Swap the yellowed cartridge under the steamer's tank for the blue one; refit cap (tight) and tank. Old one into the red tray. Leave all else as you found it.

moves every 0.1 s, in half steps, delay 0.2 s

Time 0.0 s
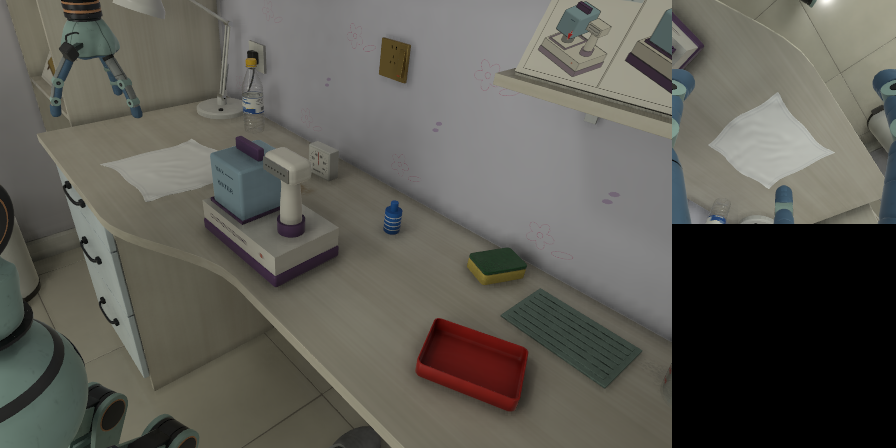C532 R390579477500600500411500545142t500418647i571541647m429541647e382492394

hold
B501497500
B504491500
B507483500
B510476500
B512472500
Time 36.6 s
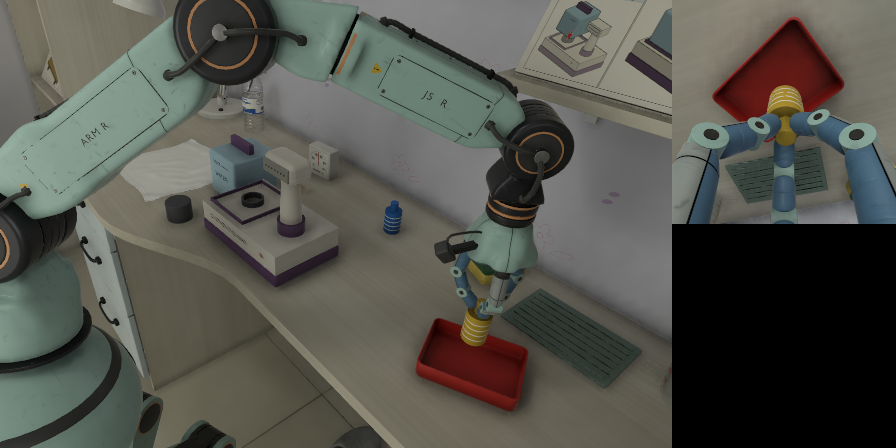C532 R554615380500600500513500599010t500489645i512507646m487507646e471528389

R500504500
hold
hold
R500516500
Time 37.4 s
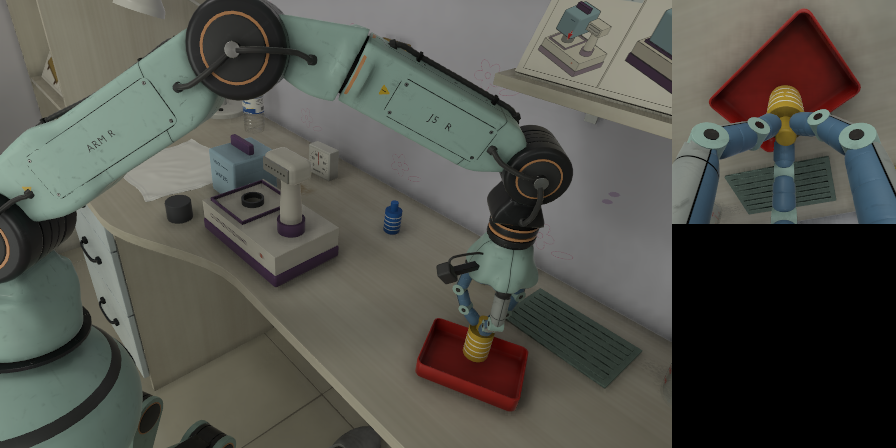C532 R554622379500600500513500599010t500489645i512507646m487508646e473531389

R502518501499500502500
R502512501
R500508500
hold
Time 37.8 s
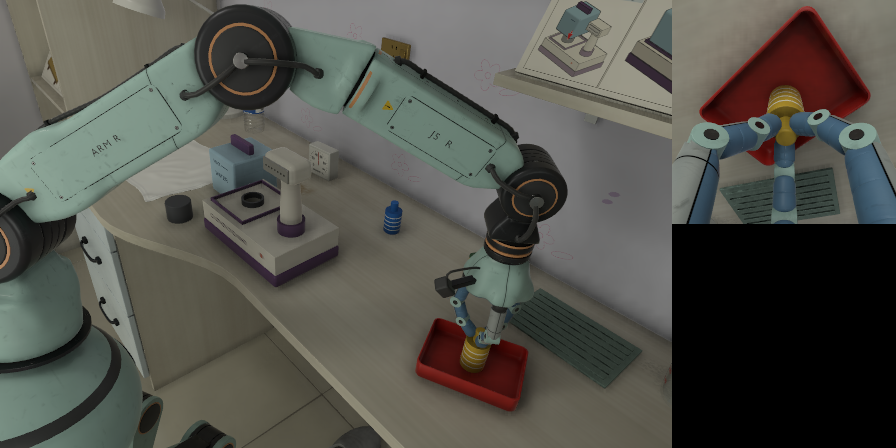C532 R555626380499600500513500599010t500489645i512507646m487508646e474533389

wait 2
R500504500t500509495i487494493m513493493
R500502500t500501500i499500500m501500500
Rt500498500i502501500m498501500
R500500500t500496500i503502500m497502500
R500486500t500488500i509505500m491505500
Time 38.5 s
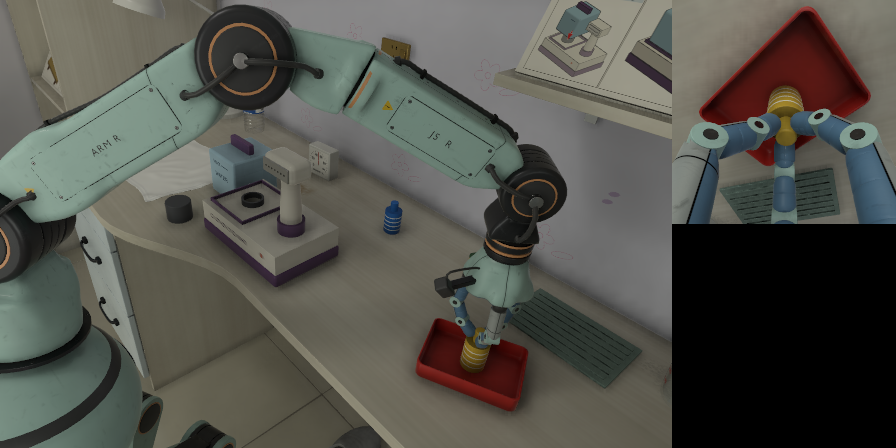C532 R554626380499600500513500599015t500487646i514508646m486509647e474533389

R499470502t500475500i521512499m480511499
R491464511t500478501i518510500m482510500
R480464525m488506500
R465472547
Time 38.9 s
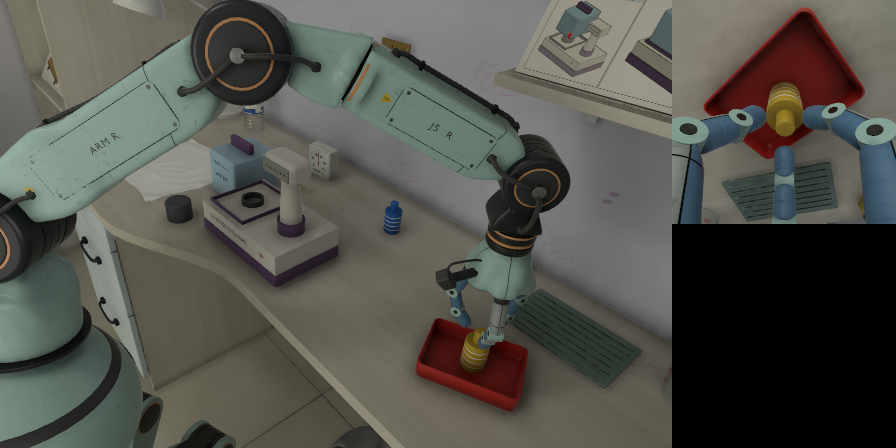C532 R554621381499600500513500599052t500466646i529517646m470517646e472530390

R450480563
R440486573
R436492580
R437498581500502500500
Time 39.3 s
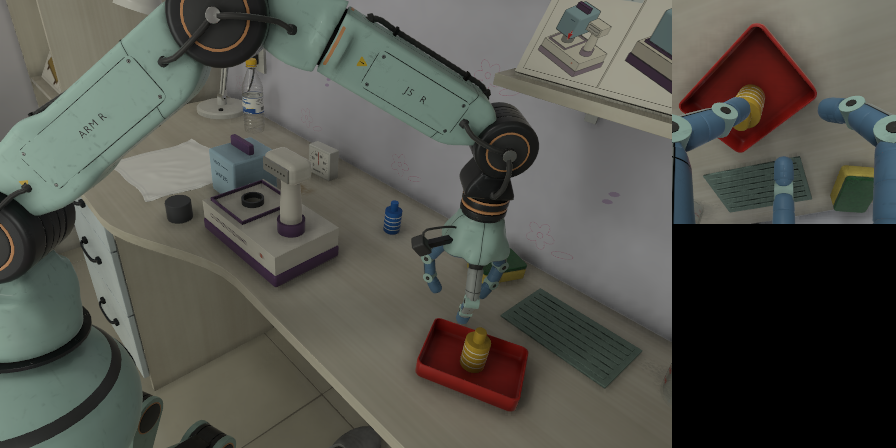C532 R544616394500600500513500599062t500461647i534520646m466519646e463521397

R441500586
R450500591
R461502593
R470504596
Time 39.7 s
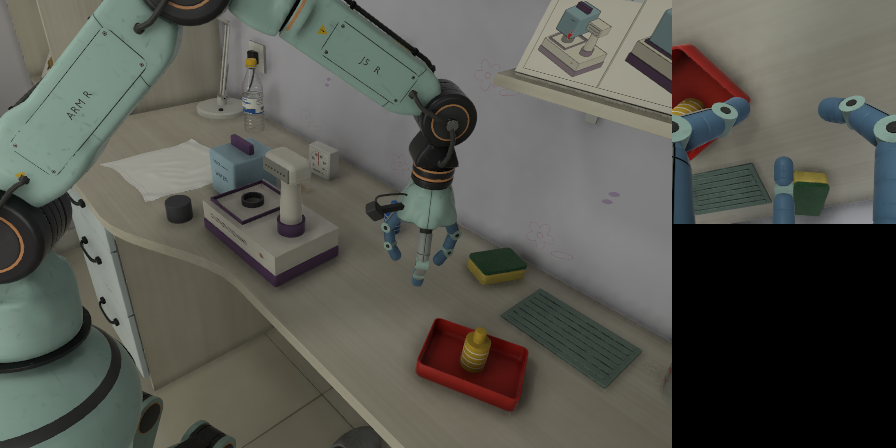C532 R531615416500600499514501599062t500461647i534520646m466519646e454515405

R482504601
R492502603
R501502603
R509502606
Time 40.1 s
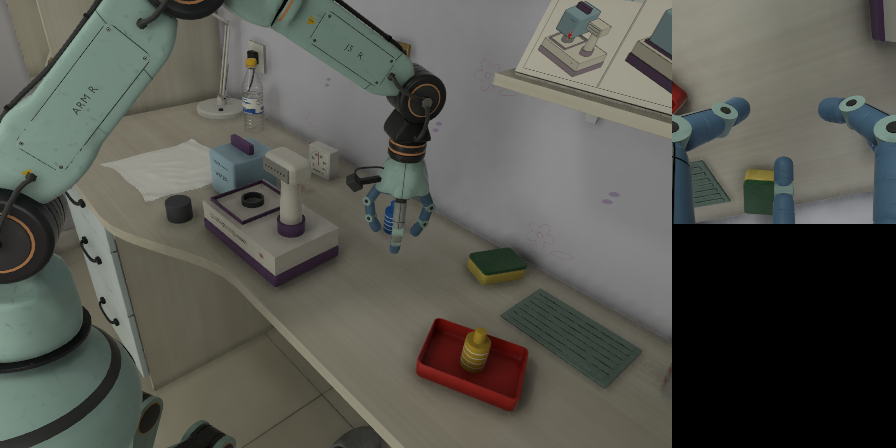C532 R527616435500600499514501599062t500461647i534520646m466519646e452516413

R514502602501502498500
R518504599
R520504596
R518506583502500501500
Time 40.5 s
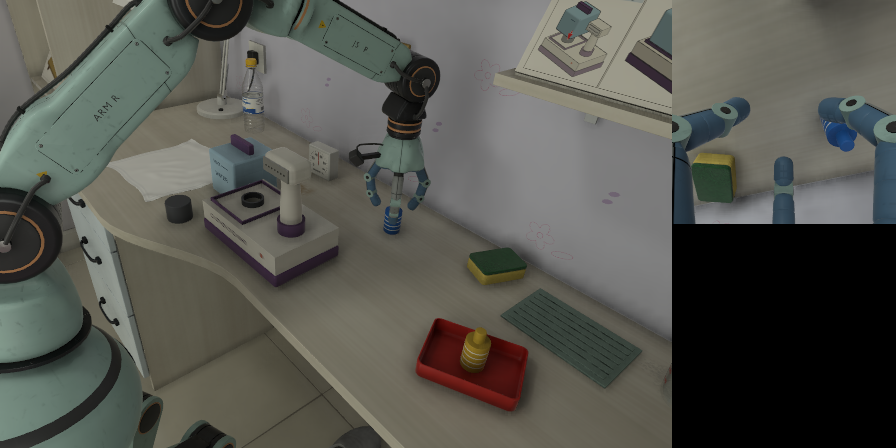C532 R531617461500600499515501599062t500461647i534520646m466519646e457526423

R517508566
R513508545
R508508526
R503504514
